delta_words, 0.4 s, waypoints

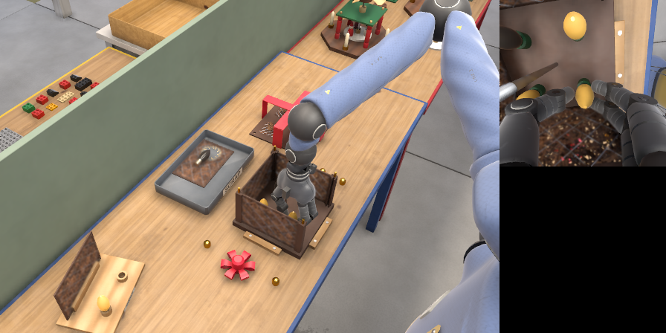R 144 1083 851, 0 100 -1, 73 0 -68, 25, tips 0 -25 177, 15 22 178, -15 23 177. Base. Camera 1161, 2 72 70, 100 -2 0

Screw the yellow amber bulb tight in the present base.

R ccw 17 open 1t500500500i500501500m500500500 B500501500
